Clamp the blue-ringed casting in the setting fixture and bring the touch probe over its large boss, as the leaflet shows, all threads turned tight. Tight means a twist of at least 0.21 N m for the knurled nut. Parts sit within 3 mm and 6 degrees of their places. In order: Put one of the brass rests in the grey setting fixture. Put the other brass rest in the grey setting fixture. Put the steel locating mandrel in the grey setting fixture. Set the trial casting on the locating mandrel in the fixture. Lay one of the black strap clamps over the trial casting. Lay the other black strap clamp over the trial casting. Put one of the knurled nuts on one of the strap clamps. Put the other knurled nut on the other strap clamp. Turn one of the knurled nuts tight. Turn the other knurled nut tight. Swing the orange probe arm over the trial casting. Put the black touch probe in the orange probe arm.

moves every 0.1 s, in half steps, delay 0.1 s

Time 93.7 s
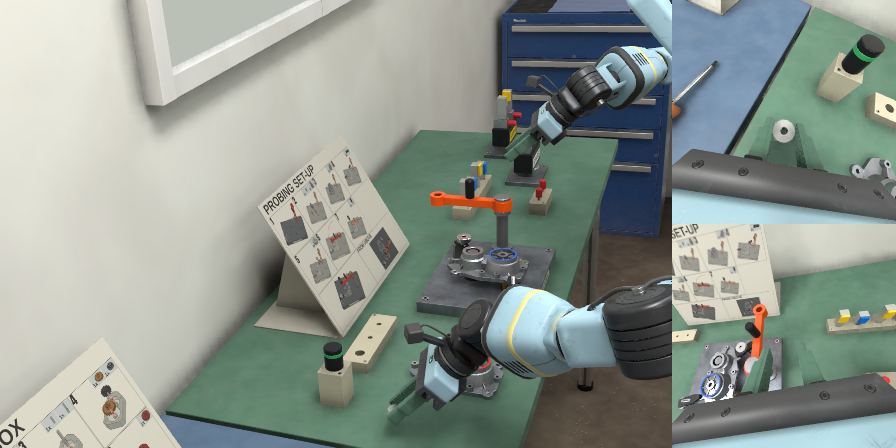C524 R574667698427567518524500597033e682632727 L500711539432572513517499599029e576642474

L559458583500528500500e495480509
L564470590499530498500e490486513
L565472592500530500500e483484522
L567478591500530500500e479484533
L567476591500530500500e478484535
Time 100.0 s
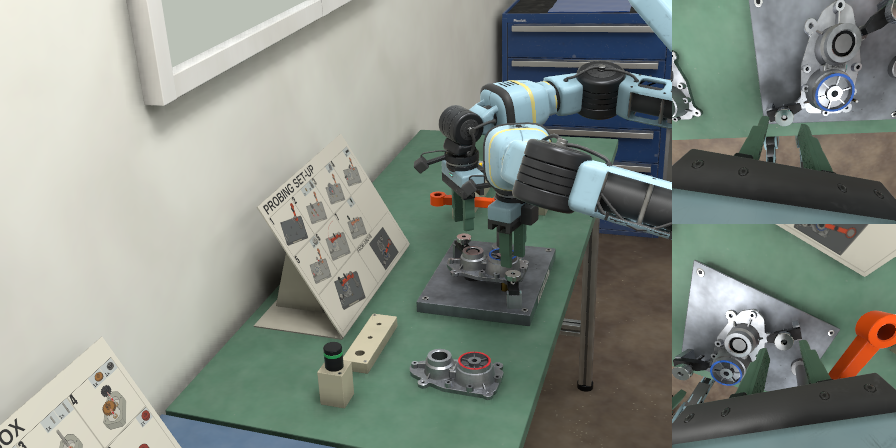C524 R546694671500600500473500596042e620633692 L563693625501600501560499580042e564621551

R500500500500442500500 L500502500500448500500
R500500500500418500500 L500500500500426500500e508480503
R500500500500400500500 L500500500500412500500
R500500500500392500500 L500498500500406500500
R500498500498392501500 L500500500500406500500
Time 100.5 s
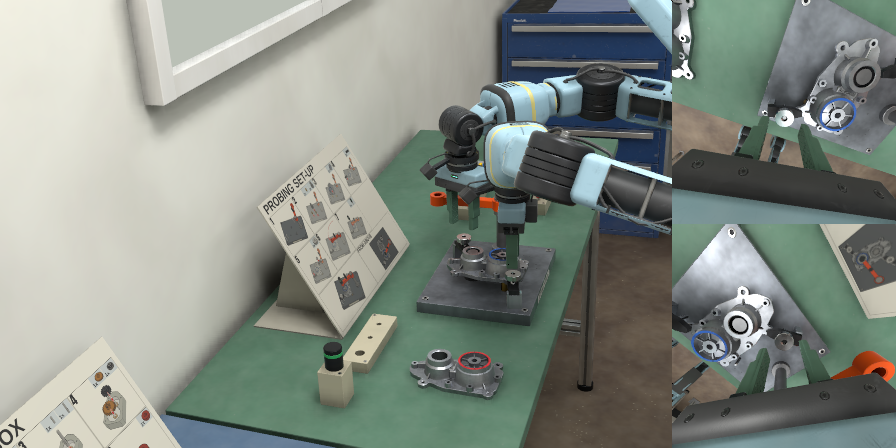C524 R546694670500600500425500566042e620634692 L563693625501600501513499599042e565618552

R500500500500392500500e500498500 L500500500500404500500
R500500500500390500500 L500500500500406500500
R500500500500390500500 L499500498498412501500
R500502500500392500500 L500502500500424500500e511482511
R500500500500392500500 L500504500500450500500
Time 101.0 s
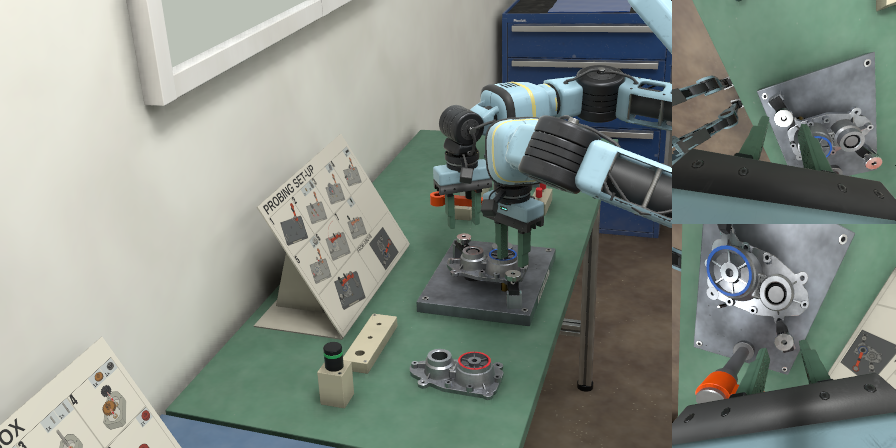C524 R546694670499600500404499471042e620635692 L563693625501600501433500574042e567613553

R500500500500392500500 L500510500500474500500
R500500500500400500500 L500518500500480500500
R500502500500414500500 L500524500500476500500
R500504500500444500500 L500528500500474500500
R500510500500470500500 L500528500500474500500
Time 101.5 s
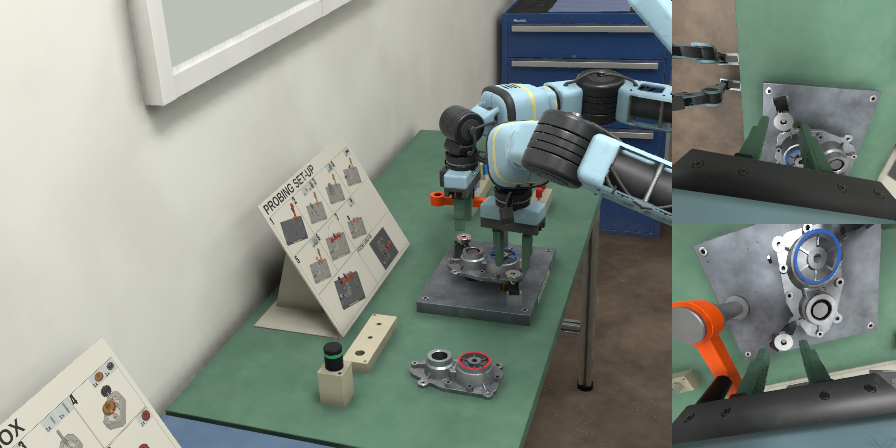C524 R546694670499600500467499406042e620637693 L563697625501600501412500548042e568612555

R500518500500478500500 L500522500500478500500
R500526500500476500500 L500514500500486500500
R500528500500474500500 L500506500500494500500
R498526501500474500500 L500502500500498500474
R500520500500478500500
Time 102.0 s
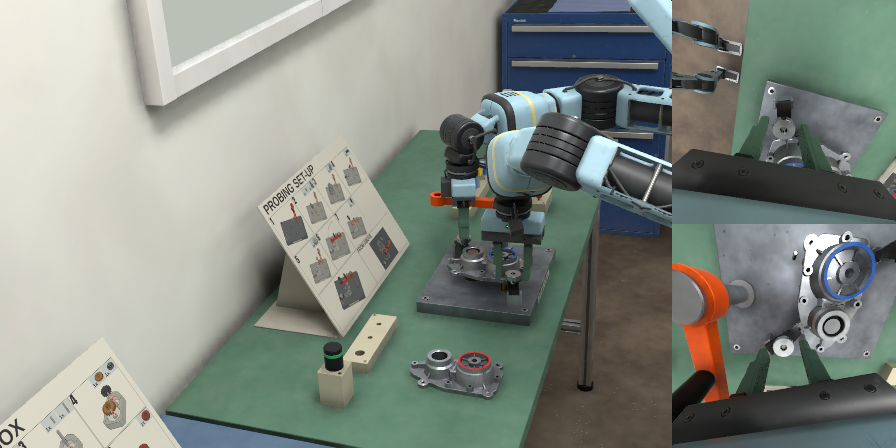C524 R546699670499600499493499400042e620640693 L563702625501600501405500533042e568614557

R500514500500486500500
R500506500500494500500
hold
hold
R500500500500500500474
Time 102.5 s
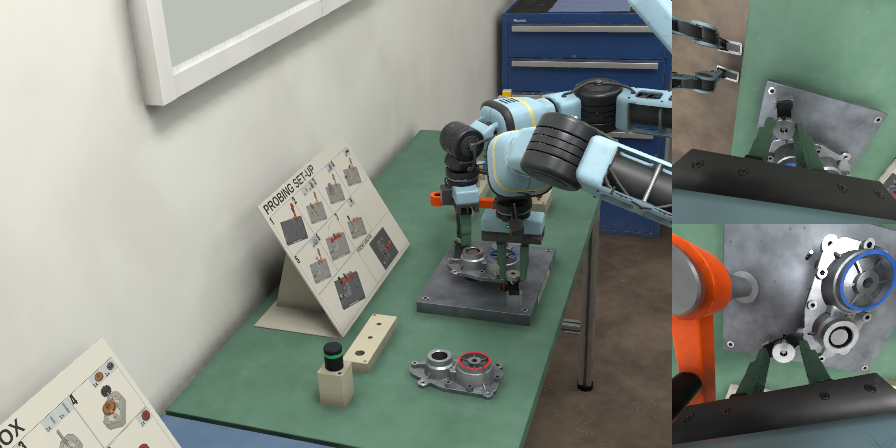C524 R546702670499600499505499400042e620642693 L563702625501600501405500532028e568614557

hold
hold
hold
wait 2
R500500500500528500500 L500500500500528500500
R500500500500558500500 L500500500500558500500
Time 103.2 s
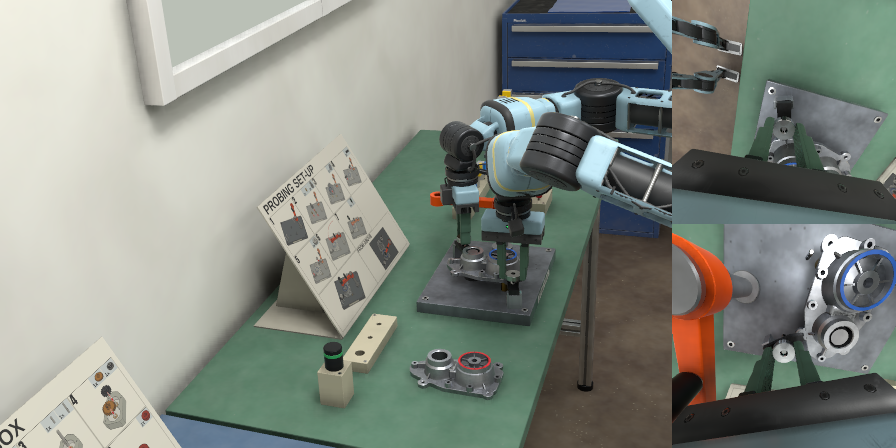C524 R546702671499600499505499400028e620642693 L563702625501600501405500532028e568614557

R500500500500582500500e500492500 L500500500500582500500
R500500500500598500500 L500498500500598500500
R500500500500608500500 L500498500500608500500
R500500500500610500500 L500498500502610499500
R500500500500608500500 L500498500502608499500
